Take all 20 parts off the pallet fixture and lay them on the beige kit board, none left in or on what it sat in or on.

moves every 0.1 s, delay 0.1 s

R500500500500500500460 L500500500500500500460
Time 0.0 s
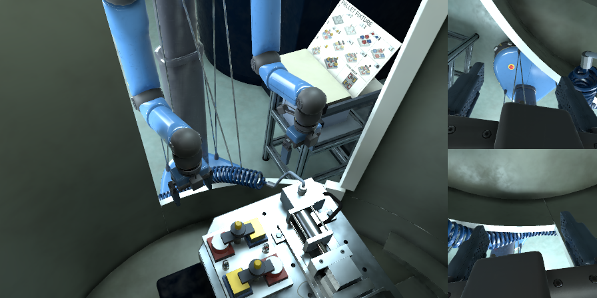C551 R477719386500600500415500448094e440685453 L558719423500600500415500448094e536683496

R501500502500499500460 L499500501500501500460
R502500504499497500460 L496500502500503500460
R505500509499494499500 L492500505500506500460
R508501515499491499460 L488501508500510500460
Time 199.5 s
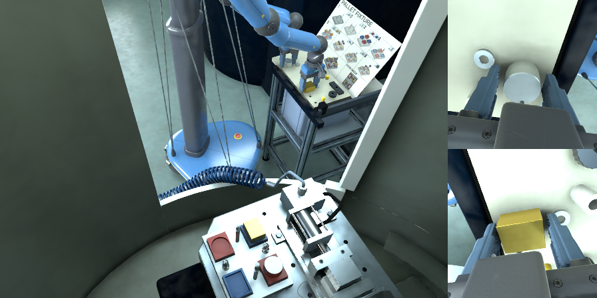C551 R598771563500600500592500539062e537668534 L579771608500600500408500461056e505683615

R499495500 L499494500
R500489500 L500487499
R500485499 L500477498
R498483497 L500468494500501500500
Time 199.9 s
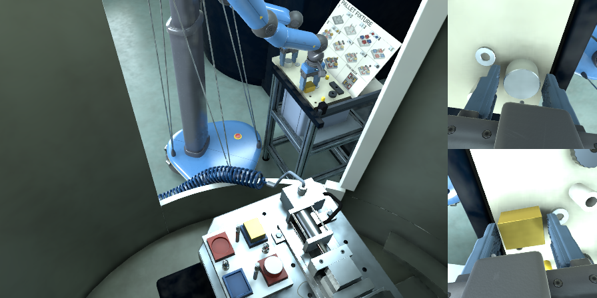C551 R598768563500600500592500539062e535670533 L579768607501600500408500461056e504682615

R492482490500501500500 L500466480500504500500
R485483480500503500500 L501468465500507500508
R478483471500505500500 L501470458500509500500
R474481464500506500500 L502471455499510500500
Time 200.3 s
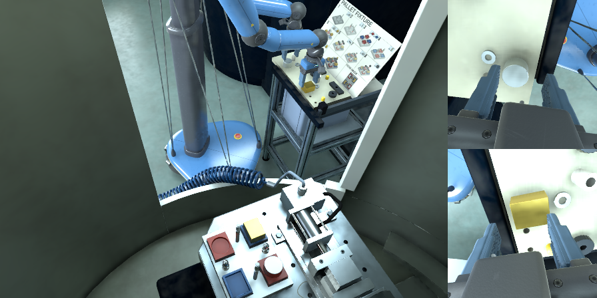C551 R593759556500600500593500536062e520679524 L579752597501600500405501468056e504682620

R472479461500507500500 L502472454499510501500
R471479461499507501500 L501472455500509501500
R471479461499507501500 L502471455500509500500
R471479461500507500500 L502472455499510500500
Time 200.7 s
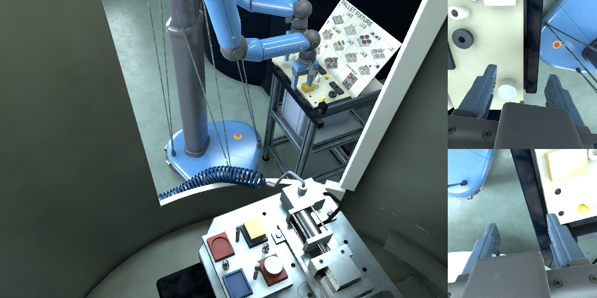C551 R582751542500600500596500527062e507683517 L580741579501600500402501481064e511684621

R471479461500506500500 L502472455499510500500
R472479461499506501500 L501472456499509500500
R472479461499507501500 L501475460499508501500
R471479461500507501500 L501479467500507501500
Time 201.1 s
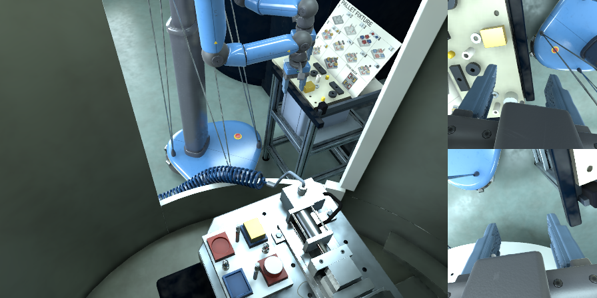C551 R570741525500600500598500518062e490685511 L580728560502600499400501495064e523685615

R471479461500506500500 L501485477500505500500
R471479461499507500500 L501491487499503500500
R471479461499507501500 L500496494
R472479462499506501500
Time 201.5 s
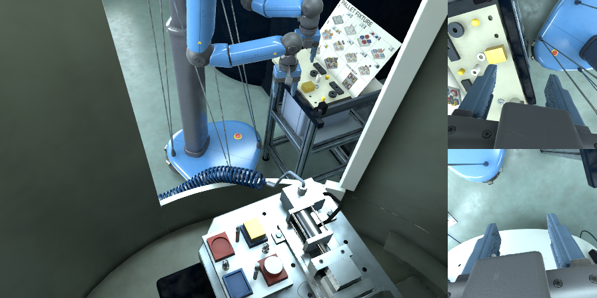C551 R555730505500600500600499506062e475684513 L581721548501600499400501503064e530685607

R475482466499506501500
R479485472499505501500
R486489480499503500500
R492494487500502500500
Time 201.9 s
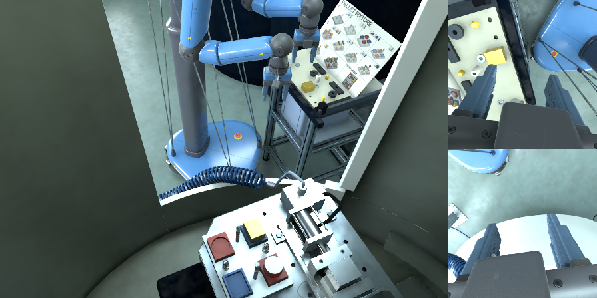C551 R545723493500600500600500499062e472683517 L581721548501600498400501503064e530685607

R496498494
hold
hold
hold
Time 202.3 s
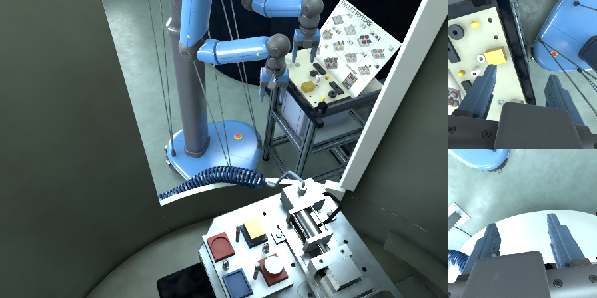C551 R543721490500600500600500497062e471683518 L581721548501600498400501503064e530685607

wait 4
B501498497
R500500500 B505491488
B509481475
B514470463
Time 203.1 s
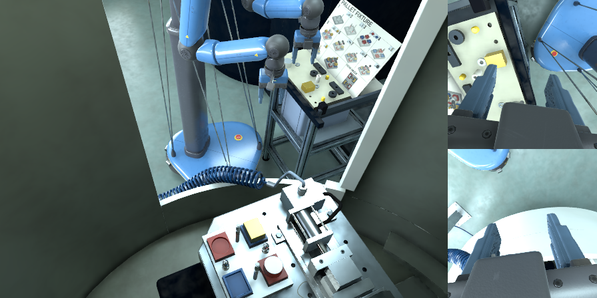C551 R542721486500600500600500494062e471683517 L581721544501600498400501506064e531685605

B518461452
R500502494 B521453442
B523448435
R499500499500500500500 B524444430
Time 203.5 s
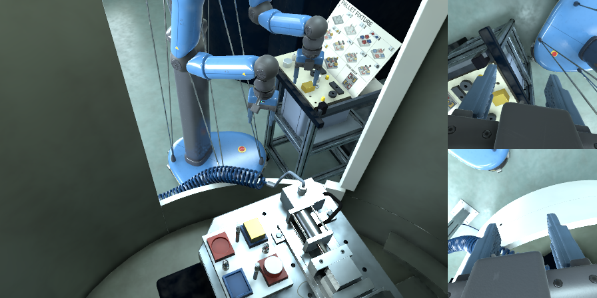C551 R529722457500600500598500479062e465683502 L577721508500600498402501522064e537685580

B524442428
B524442428
B524445430
B522448434
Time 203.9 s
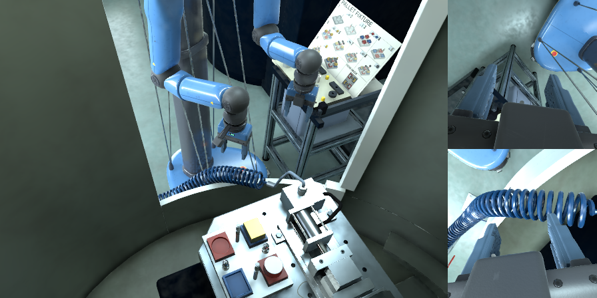C551 R504722423500600500591500457062e451683480 L562721462500600498410501543064e539685541

B520453441
B518461451
B514470461
R501498504 B510480473
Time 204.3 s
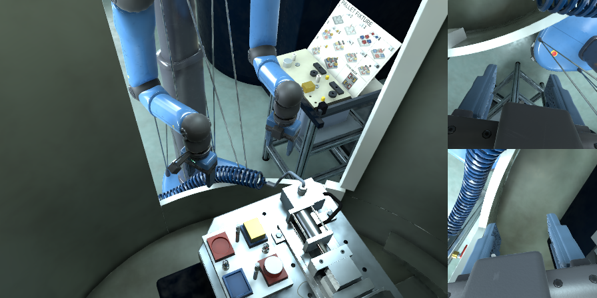C551 R479722400500600500582500443062e437683466 L543721429500600499418501558064e534685510

B505490487
hold
hold
hold
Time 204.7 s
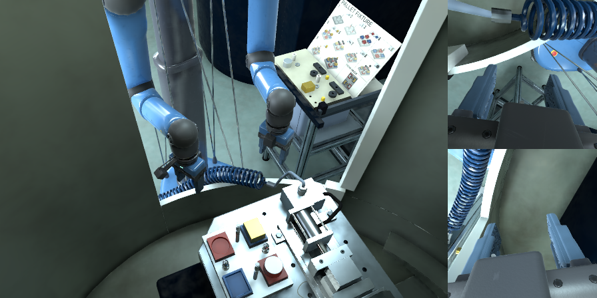C551 R474722398500600500580500440062e432683463 L539721424500600498420501561064e531685501

hold
hold
hold
hold
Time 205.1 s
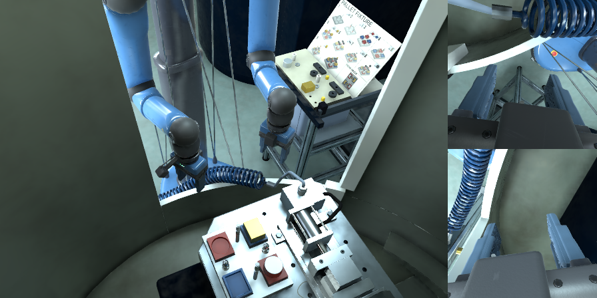C551 R474722397500600500580500440062e432683463 L539721424500600498420501561064e532685502

hold
L500499501
L498496497500501500500
L494492492499502500500
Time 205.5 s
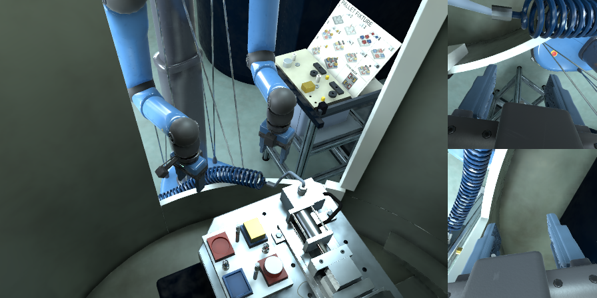C551 R475722398500600500580500440062e432683463 L539721424500600498420501561064e531685501

L487486483497504500500
L481480476494506500500
L477474470492507499500
L474470466491508500500
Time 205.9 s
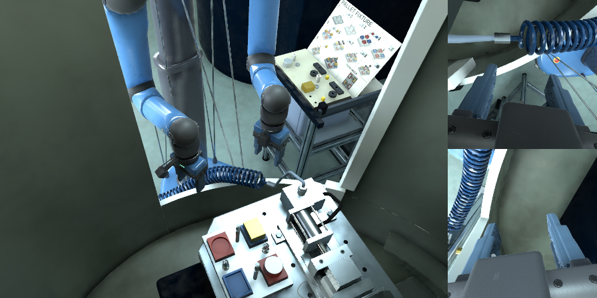C551 R474722397500600500580500440062e432683463 L532714415500600492425505566064e531684496

L473468464491509500500
L474470463492509500500
L478474459495510500500
L483478455499510499500
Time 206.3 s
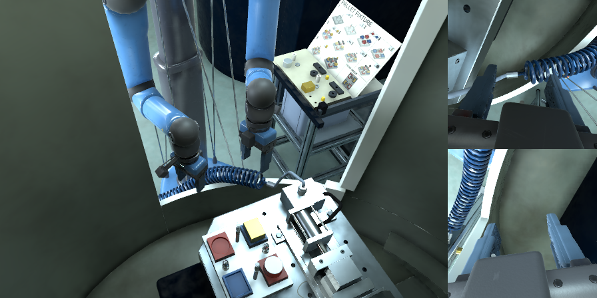C551 R474722398500600500580500440062e432683463 L521700399498598480435514575064e529681483

L489484452504509498500
L495490451507509498500
L500496454510509498500
L504499458512508498500
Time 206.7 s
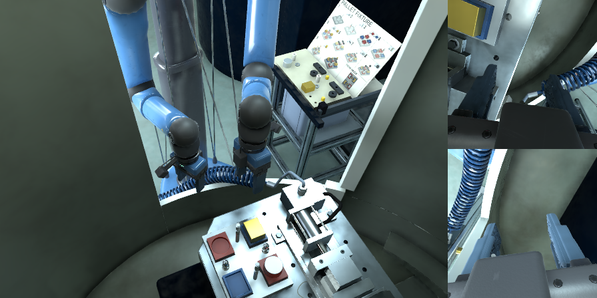C551 R474722397500600500580500440062e432683463 L516694378499599488447510584064e525671460

L505499459509507499500
L505499456505507499500
L504505460502507500500
L503516469500505500500
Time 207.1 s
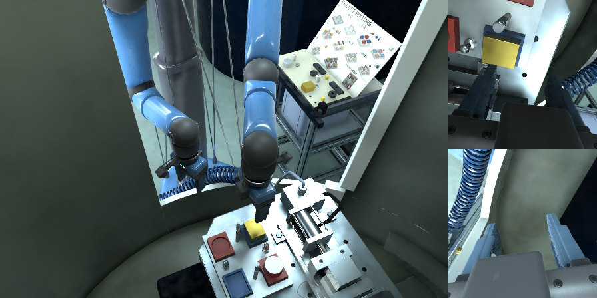C551 R474722397500600500580500440062e432683463 L518695356500600501459499591064e525647435

L503524480499503500500
L502526492
L501523499
L501517501499500500500
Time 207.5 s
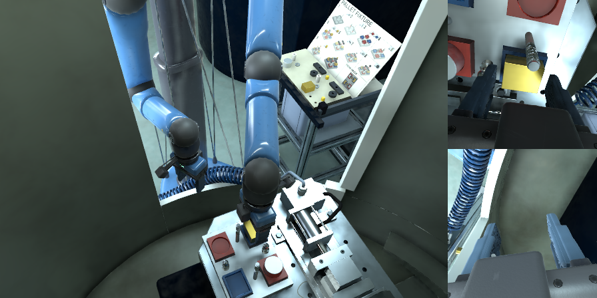C551 R474722397500600500580500440062e432683463 L518704351500600501461499592064e525640430

L501510500
hold
L500501500
hold
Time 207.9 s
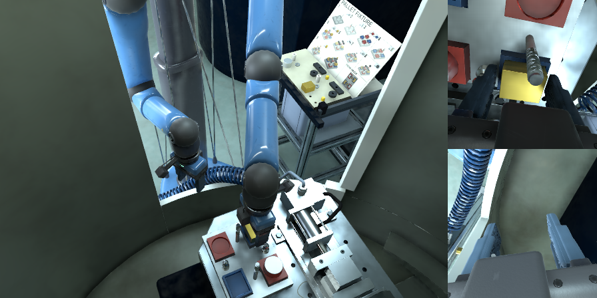C551 R474722398500600500580500440062e432683463 L519708351500600500461500592064e525640430

hold
L500499500500500500473
hold
hold
hold
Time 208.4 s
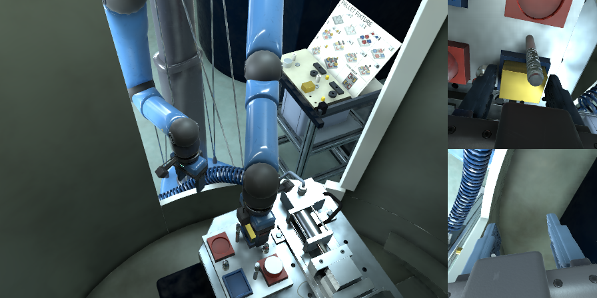C551 R474722398500600500580500440062e432683463 L519708351500600500461500592064e525640430

hold
hold
L500498501
L500492501
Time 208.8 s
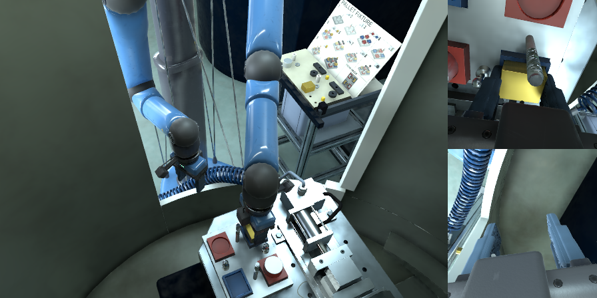C551 R474722398500600500580500440062e432683463 L519708351500600500461500592049e525640430

L500484501
L499474504500499500500
L499475515500497500500
L498490531499495500500
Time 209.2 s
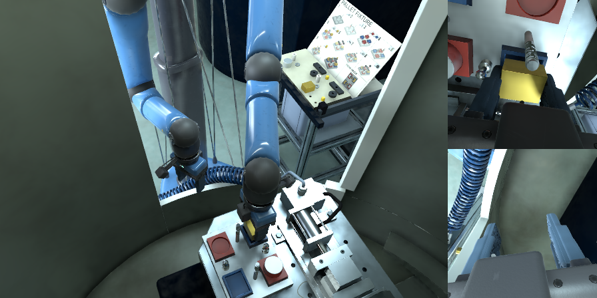C551 R475722397500600500580500440062e432683463 L519702352500600500461500592049e525642432

L497505544499493500500
L496511550500492500500
R501498500500500500497 L497511551500491500500
R504496497500501500500 L498512551499491500500
